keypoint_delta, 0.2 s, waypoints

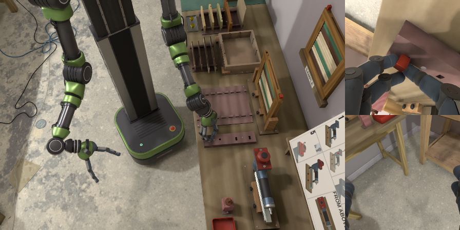R -382 1209 427, 68 56 -48, -61 6 -79, 126, tips 0 -75 146, 12 74 147, -12 74 147. L 99 1349 614, 1 82 -57, 88 27 39, 1, tips 0 9 145, 12 -14 147, -12 -3 144. Base. Camera 1395, -6 87 49, 100 7 0

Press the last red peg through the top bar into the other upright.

R500500500500500500500500500 L502467501494500498502502501t500480489i500522490m500512494 B500500500
